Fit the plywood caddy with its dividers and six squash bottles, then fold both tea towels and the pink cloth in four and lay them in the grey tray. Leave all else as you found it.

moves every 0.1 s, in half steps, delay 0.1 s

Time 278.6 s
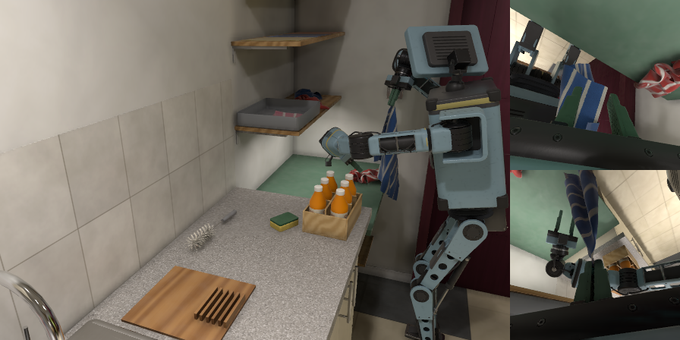C521 R651598698464588471563500422002e697573783 L625677705572569504495500600039e603622629

hold
hold
hold
hold
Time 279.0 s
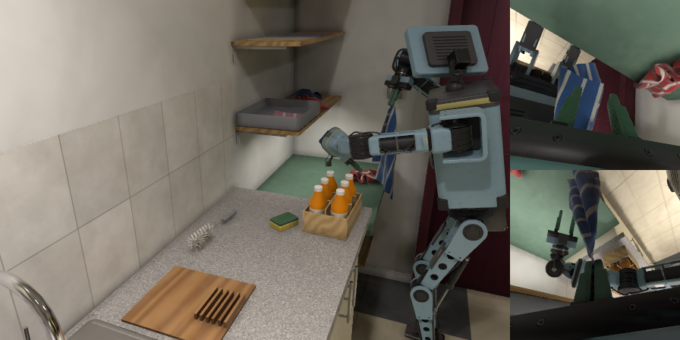C521 R651598698464588471563500422002e696573783 L625677705572569504495500600039e603622629

hold
hold
hold
hold
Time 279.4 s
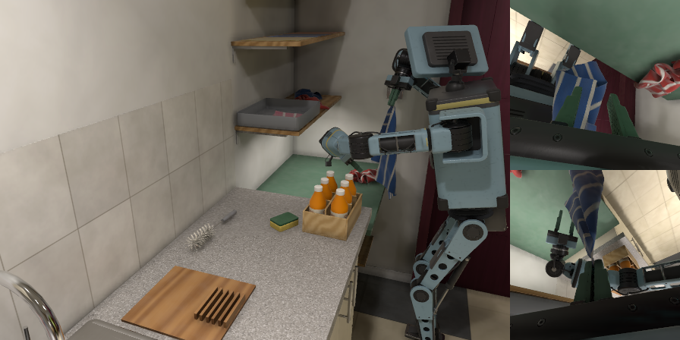C521 R651598698464588471563500422002e696573783 L625677705572569504495500600039e603622629

hold
hold
hold
hold
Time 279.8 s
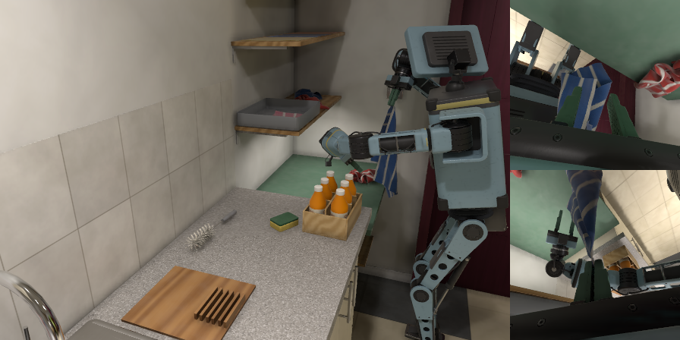C521 R651598698464588471563500422002e696573783 L625677705572569504495500600039e603622629

hold
hold
hold
hold
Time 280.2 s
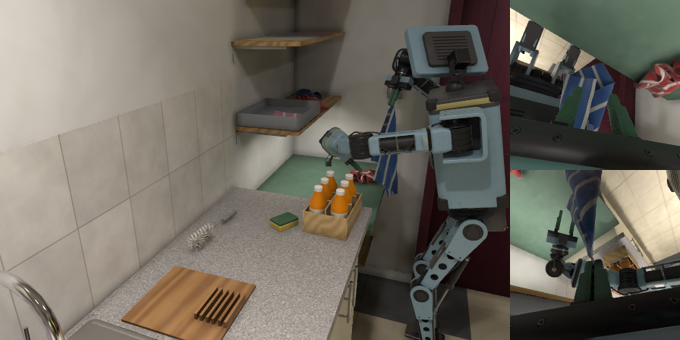C521 R651598698464588471563500422002e696573783 L625677705572569504495500600039e603622629

hold
hold
hold
hold
